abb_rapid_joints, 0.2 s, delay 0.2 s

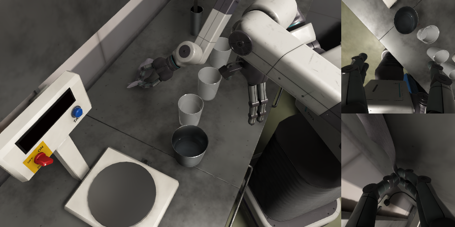R joints 5 131 -15 128 25 -34 -23, 665 -458 42, 75 -23 -62, -26 75 -60, 0, tips 0 -8 147, 12 5 148, -12 5 147. L joints 157 5 -104 66 -42 103 -30, 484 -78 322, 0 0 -100, 0 -100 0, 126, tips 0 75 145, 12 -74 147, -12 -74 147. Torso joints 116. Camera 798 260 854, -19 -54 -82, -94 34 0
T_ROB_R: MoveAbsJ [5.2,131.1,-15.2,127.9,24.8,-34.1,-22.6], vmax, fine, tool0;
T_ROB_R: g_MoveTo 0.0;
T_ROB_R: Set_thumb [0.0,-8.2,146.5];
T_ROB_R: Set_index [11.5,5.3,147.7];
T_ROB_R: Set_middle [-11.5,5.0,147.3];
T_ROB_L: MoveAbsJ [157.2,4.9,-103.7,65.7,-41.9,103.0,-29.6], vmax, fine, tool0;
T_ROB_L: g_MoveTo 126.1;
T_ROB_L: Set_thumb [0.0,75.1,145.4];
T_ROB_L: Set_index [11.5,-74.0,146.6];
T_ROB_L: Set_middle [-11.5,-74.1,146.5];
Set_torso [116.0];

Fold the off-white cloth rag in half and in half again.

T_ROB_R: MoveAbsJ [15.3,123.1,-18.4,130.5,20.4,-38.9,-16.1], vmax, fine, tool0;
T_ROB_R: Set_thumb [0.0,4.1,141.1];
T_ROB_R: Set_index [11.5,-4.7,143.2];
T_ROB_R: Set_middle [-11.5,-3.9,143.0];
